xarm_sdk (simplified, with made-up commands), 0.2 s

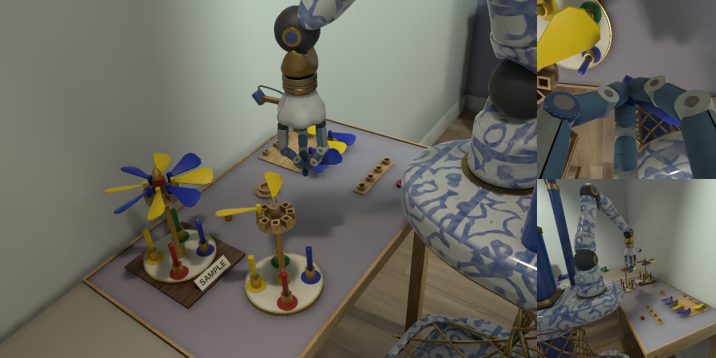R 339 247 230, 0 3 -100, -30 -95 -2, 2, tips 0 -6 146, 10 4 147, -9 4 147. Base. Camera -209 798 761, 62 -52 -59, -69 -71 -10
arm.set_servo_cartesian([339.0, 247.3, 230.0, -178.6, 0.4, -17.5])
arm.set_gripper_position(11)
arm.move_thumb(0.0, -6.0, 145.7)
arm.move_index(9.5, 4.2, 146.7)
arm.move_middle(-9.3, 4.2, 146.8)
base.move(0.0, 0.0, 0.0)

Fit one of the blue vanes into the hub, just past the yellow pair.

arm.set_servo_cartesian([314.6, 300.3, 240.2, -178.1, 0.3, -4.3])
arm.set_gripper_position(0)
arm.move_thumb(0.0, -2.1, 143.3)
arm.move_index(-2.5, 1.1, 140.7)
arm.move_middle(2.9, 0.4, 140.4)
base.move(0.0, 0.1, 0.0)
